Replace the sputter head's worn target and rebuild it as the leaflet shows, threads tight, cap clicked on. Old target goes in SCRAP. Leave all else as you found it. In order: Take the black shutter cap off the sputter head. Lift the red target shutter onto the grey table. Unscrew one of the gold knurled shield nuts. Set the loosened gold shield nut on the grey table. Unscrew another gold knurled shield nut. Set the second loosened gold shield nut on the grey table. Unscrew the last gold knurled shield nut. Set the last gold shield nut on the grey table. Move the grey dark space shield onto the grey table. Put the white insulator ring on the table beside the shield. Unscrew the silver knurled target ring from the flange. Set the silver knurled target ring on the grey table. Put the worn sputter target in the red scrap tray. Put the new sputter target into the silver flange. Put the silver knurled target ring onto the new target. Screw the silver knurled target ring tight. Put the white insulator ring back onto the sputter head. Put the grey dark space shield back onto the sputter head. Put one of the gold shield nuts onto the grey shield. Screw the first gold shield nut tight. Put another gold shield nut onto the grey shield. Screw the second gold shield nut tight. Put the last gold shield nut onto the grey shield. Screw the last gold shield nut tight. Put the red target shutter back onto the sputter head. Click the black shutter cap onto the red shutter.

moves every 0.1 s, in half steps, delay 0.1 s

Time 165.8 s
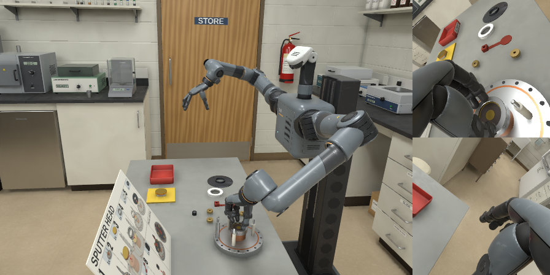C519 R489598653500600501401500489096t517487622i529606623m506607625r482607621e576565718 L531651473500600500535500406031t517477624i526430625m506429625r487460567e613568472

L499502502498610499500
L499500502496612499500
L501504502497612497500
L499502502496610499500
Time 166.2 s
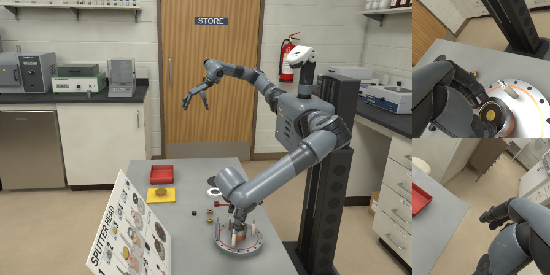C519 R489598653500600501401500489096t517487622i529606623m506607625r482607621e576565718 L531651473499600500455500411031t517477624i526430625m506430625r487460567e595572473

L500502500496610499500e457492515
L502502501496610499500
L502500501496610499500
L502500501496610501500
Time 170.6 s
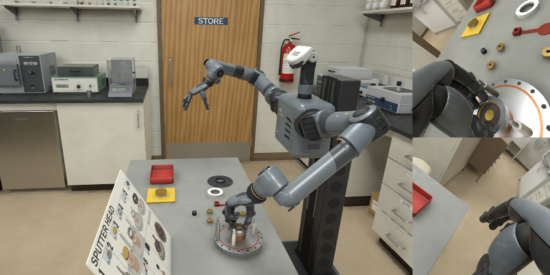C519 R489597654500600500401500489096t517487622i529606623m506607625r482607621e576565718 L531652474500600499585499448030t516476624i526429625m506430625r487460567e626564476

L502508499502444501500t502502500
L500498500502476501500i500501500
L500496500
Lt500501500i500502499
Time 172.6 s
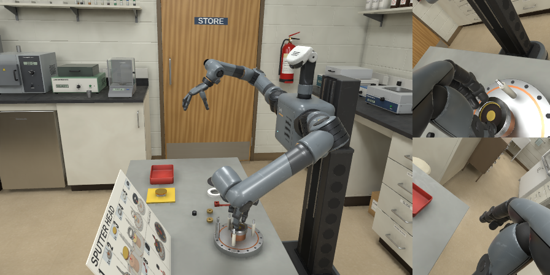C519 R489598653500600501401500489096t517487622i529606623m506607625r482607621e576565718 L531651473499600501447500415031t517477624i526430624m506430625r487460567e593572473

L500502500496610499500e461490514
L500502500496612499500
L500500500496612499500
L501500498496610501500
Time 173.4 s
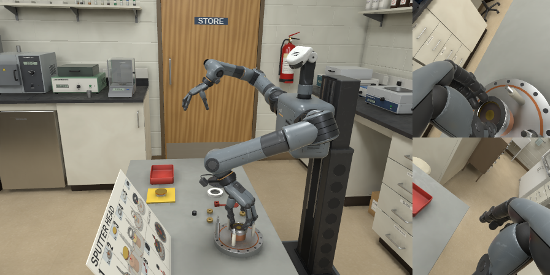C519 R489598653500600501401500489096t517487622i529606623m506607625r482607621e576565718 L530651473500600500421500561031t517477624i526430624m506430625r487460567e590567475

L500500500498610501500
L500500500499610502500
L500498500499610502500
L501500498499610504500
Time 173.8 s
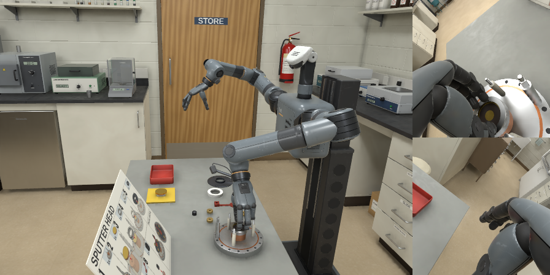C519 R489598653500600501401500489096t517487622i529606623m506607625r482607621e576565718 L530651473501600500491500600031t517477624i526430624m506430625r487460567e606565473

L501500498499604504500
L502504499497566503500
L501510498499522502500
L498512499502496501500
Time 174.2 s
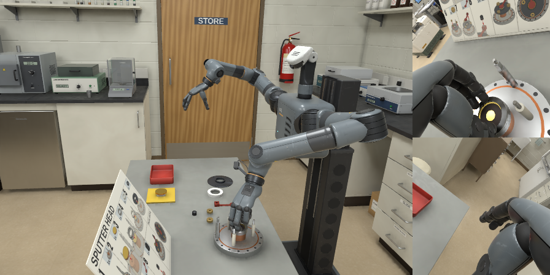C519 R489597653500600501401500489096t517487622i529606623m506607625r482607621e576565718 L531651473500600499557500582031t517477624i526430624m506430625r487460567e625566475

L498516499502484501500
L501516498500462500500t501500500m500499500
L501516498501438498500
L501516498502414499500m500499500
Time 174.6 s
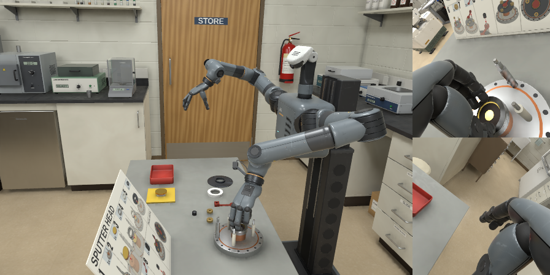C519 R489597654500600500401500489096t517487622i529606623m506607625r482607621e576565718 L531652473500600500547500589030t516476623i526430624m506431624r487460567e622565474

L500516500502398499500t502500500
L500516500501390498500m500498501e389498503
L500516500501388496500i500500501
L500516500503388497500t502500501
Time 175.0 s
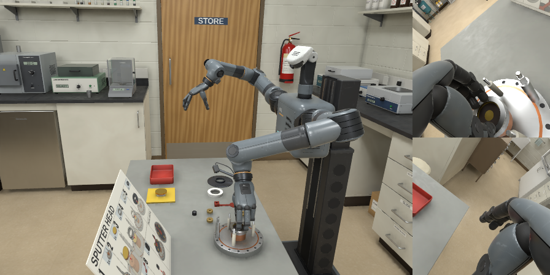C519 R489598654500600501401500489096t517487622i529606623m506607625r482607621e576565718 L530651473499600500479500598030t516477623i526430624m506430624r487460567e603565473

L500516500502390499500m500498501
L501516502504390499500t500500501
L501516502504390499500
L499516502504390499500t499500500
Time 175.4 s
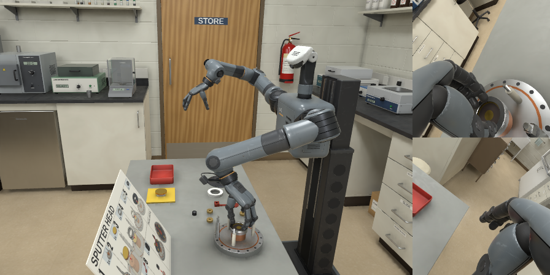C519 R489598654500600500401500489096t517487622i529606623m506607625r482607621e576565718 L530651473499600499414500551030t518476624i526430625m506430624r487460567e588568475

L499516504504388499500e481522501
L501516504504388501500t499500499e499520496
L501516502504390501500t498500499m500499500e513518491
L500516500504390501500
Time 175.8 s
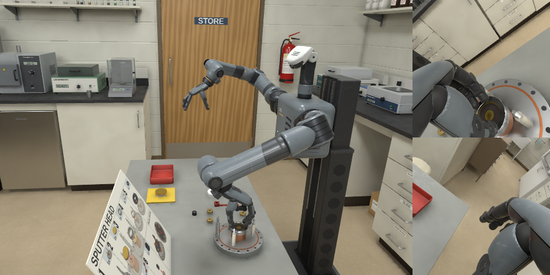C519 R489598654500600500401500489096t517487622i529606623m506607625r482607621e576565718 L531651473500600499404500473030t518477624i526431625m506429625r487460567e585571476

L499514496502390501500i500497501
L497514495502390501500
L499514496502388501500i500496501
L499514496502388501500m500501500
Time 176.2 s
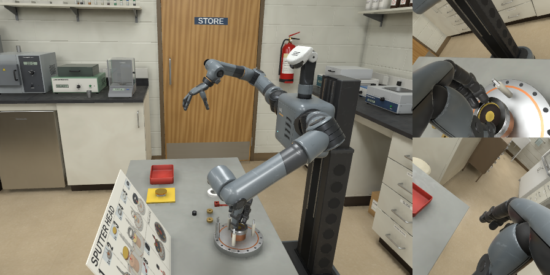C519 R489598654500600500401500489096t517487622i529606623m506607625r482607621e576565718 L531652474501600500453500412030t516476623i525432624m506429625r487460567e593573473

L499514496502388501500i500496501
L501514496500388500500
L501514496500390500500i500495501
L499514498502390501500
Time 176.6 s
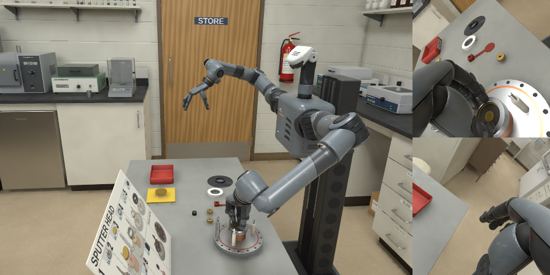C519 R489597654500600500401500489096t517487622i529606623m506607625r482607621e576565718 L531652474500600499533500405028t516476623i526431625m506432624r487460567e611569472

L499514496502390499500e580482519
L501514496502402501500t500501501
L499514496502414501500
L499512498502430501500i500495501
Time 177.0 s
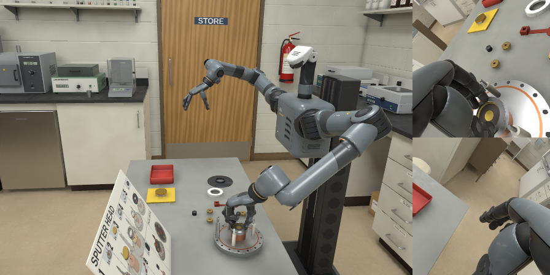C519 R489597654500600500401500489096t517487622i529606623m506607625r482607621e576565718 L531652474500600499589500455030t517476623i526430625m506430625r487460567e628564476

L499502498502460501500
L500496500500486500500
L500496500500496500500i500499500
L500496500i500503499
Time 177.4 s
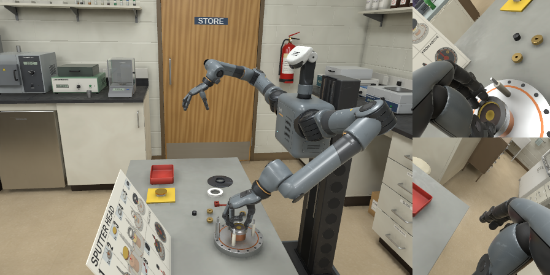C519 R489598653500600501401500489096t517487622i529606623m506607625r482607621e576565718 L531652474500600499599499486033t516477624i526426626m506430625r487460567e631561479

Li500504499
Lt500499499
L500502500500506500500
L500502500500528500500
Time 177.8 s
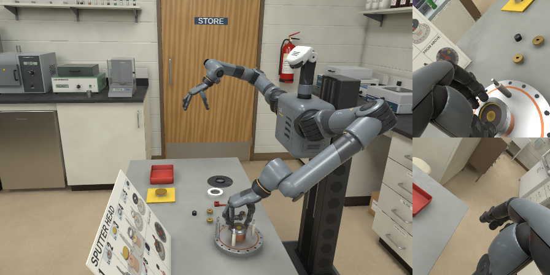C519 R489597653500600501401500489096t517487622i529606623m506607625r482607621e576565718 L531651474500600500599500486031t517477624i526429625m506430625r487460567e631560479

L500500500500554500500
L500500500500580500500
L500500500500600500500
L498500499500610500500
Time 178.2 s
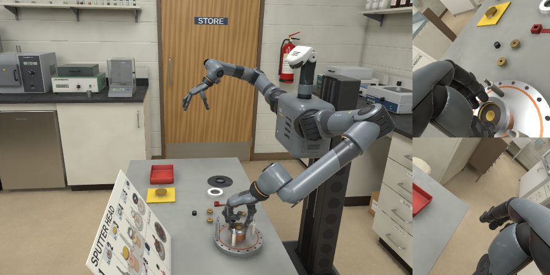C519 R489597653500600501401500489096t517487622i529606623m506607625r482607621e576565718 L531651474500600499587499451030t517476623i526430625m506430625r487460567e627564476

L498500499500612500500
L498500499498610499500
L500502500498610499500
L500502500498612499500e408518502
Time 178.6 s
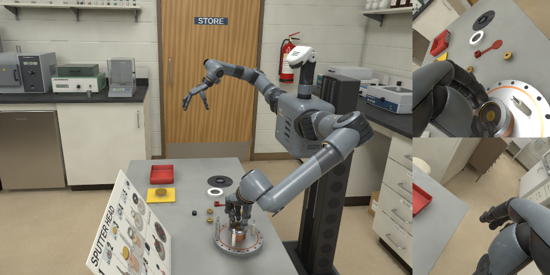C519 R489598653500600501401500489096t517487622i529606623m506607625r482607621e576565718 L531651473499600500523500403030t517476623i526430625m506430625r487460567e610569472

L500502500498612499500
L499500502496610499500
L501502502496610499500
L501500502496610499500
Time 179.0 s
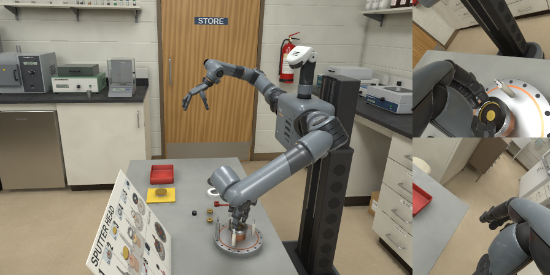C519 R489598653500600501401500489096t517487622i529606623m506607625r482607621e576565718 L531651473499600501435500424030t517476623i526430625m506430625r487460567e590573474

L500502500496612499500
L500502500496612499500
L500502500496610501500e494478507
L501500498496610501500
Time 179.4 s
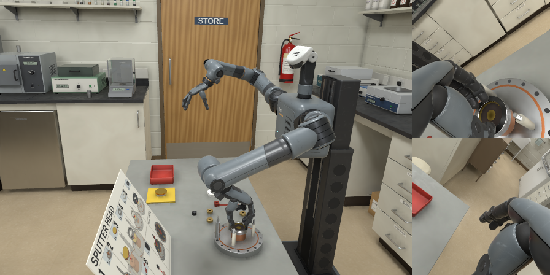C519 R489598653500600501401500489096t517487622i529606623m506607625r482607621e576565718 L531651473500600501401500486030t517476623i526430625m506430625r487460567e585572475

L501500496496612501500
L503500497496612501500
L501500498497610503500
L501500498498610501500
